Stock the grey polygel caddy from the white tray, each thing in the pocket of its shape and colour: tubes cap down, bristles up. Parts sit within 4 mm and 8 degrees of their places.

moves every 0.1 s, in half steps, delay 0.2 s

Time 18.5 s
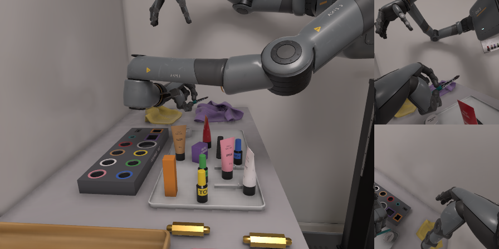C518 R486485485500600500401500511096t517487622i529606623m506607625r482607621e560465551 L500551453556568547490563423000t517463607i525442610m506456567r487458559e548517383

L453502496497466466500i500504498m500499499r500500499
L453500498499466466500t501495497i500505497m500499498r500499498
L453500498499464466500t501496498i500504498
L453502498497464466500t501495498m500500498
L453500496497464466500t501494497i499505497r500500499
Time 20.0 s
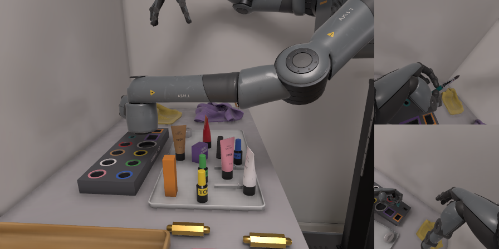C518 R486485485500600500401500511096t517487622i529606624m506607625r482607621e560465551 L462551453529523593594509468000t517463607i525442610m506455564r486458557e553520377

L468506500498472472500
L474510500499478478500
L482520500498486486500t501495497i499505497
L490522501499492492500t501497498i500503498
L498516500t501497499m500500502r500500501
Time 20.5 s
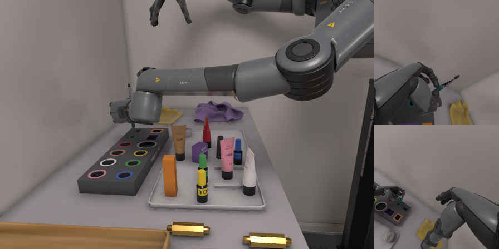C518 R486485485500600500401500511096t517487622i529606623m506607625r482607621e560465551 L451552453509519598598482494000t517463607i525442610m506455564r486458557e552517372

Lr500501502
Lm500500503
Lr500501502
hold
L501504494499500504500
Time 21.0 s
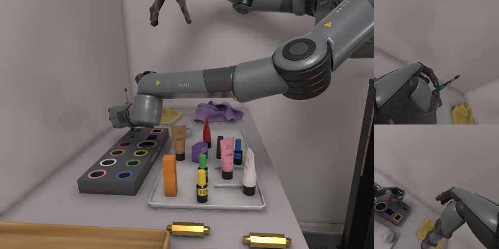C518 R486485485500600500401500511096t517487622i529606623m506607625r482607621e560465551 L450555453506519598598478498000t517463607i525442609m506455566r487458558e551517373

L502510488497500508500
L503512490497500508500
L501510494
L502512498500500502500
L500514500
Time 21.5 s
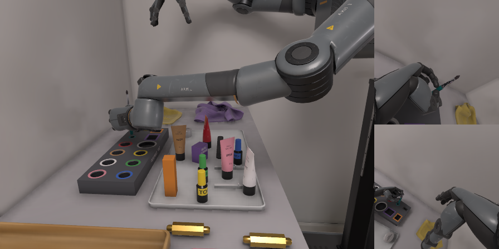C518 R486485485500600500401500511096t517487622i529606623m506607625r482607621e560465551 L450557451505521598598483498000t517463607i525442609m506455567r487459560e552519373

L500514500
L500514500
hold
hold
hold
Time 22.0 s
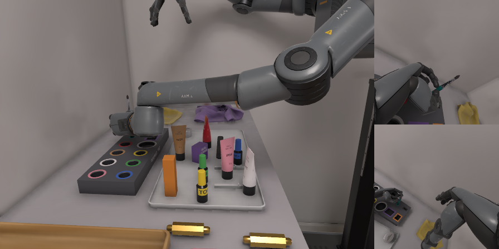C518 R486485485500600500401500511096t517487622i529606623m506607625r482607621e560465551 L451561451505521598599483498000t517463607i525442609m506455567r487459560e553520376

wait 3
L500498500
hold
hold
L500500500
hold
L500508500
L500518500
L500524500
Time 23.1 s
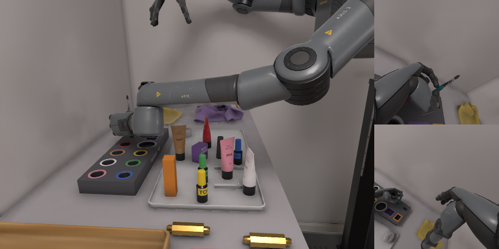C518 R486485485500600500401500511096t517487622i529606623m506607625r482607621e560465551 L451561451505521598599483498000t518463607i525442609m506455567r487459560e553520376

L500522500t501497498i500502499
L500514500t500499500i500501500
L500508500t500501500i500499500
L500504500t500502500
Lt500504500i500496500m500500501r500500501
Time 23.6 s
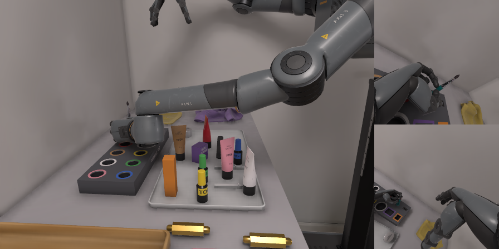C518 R486485485500600500401500511096t517487622i529606623m506607625r482607621e560465551 L451566451505521598599483498000t518463608i525442610m506455567r487459560e552522380

Lt500509501i501493500m500501504r500501504
L500500498m500500505r500501505
L500500486t500505500m500500505r500501505
L499498474m500500504r500500503
L497488466r500500502e501492476
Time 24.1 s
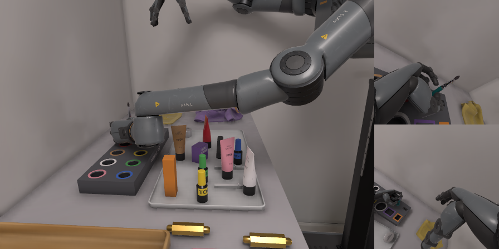C518 R486485485500600500401500511096t517487622i529606623m506607625r482607621e560465551 L450567451505521598599483498009t518471608i526436609m506456571r487460564e552522381

L500476468m500500502
L500470474
L500474484
L499484494
hold
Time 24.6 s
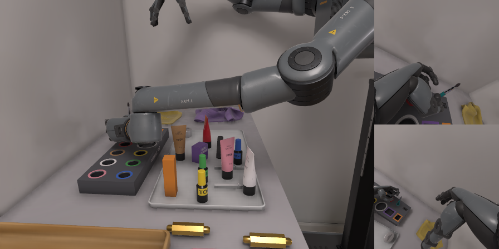C518 R486485485500600500401500511096t517487622i529606623m506607625r482607621e560465551 L450562443505521598599483498010t518472608i526435609m506456575r487460566e553520374

hold
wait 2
Lt500503504i500496505m500500504
Lt499513512i501483514m500498521
Lt499527515i503468515m500477541
Lt500533510i503469508m500445543
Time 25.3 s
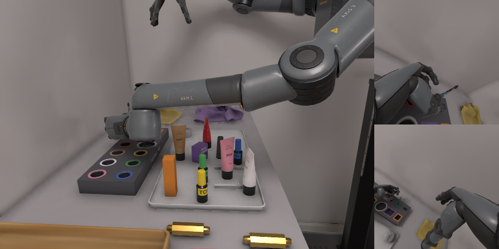C518 R486485485500600500401500511096t517487622i529606623m506607625r482607621e560465551 L450561443505521598599483498013t517474610i526432613m506456578r487460566e553520373

Lt500527503i502477500m500447528
Lt501515499m500460508
Lt500507499m500482500
hold
L502496500t500498500i499507501m500502499
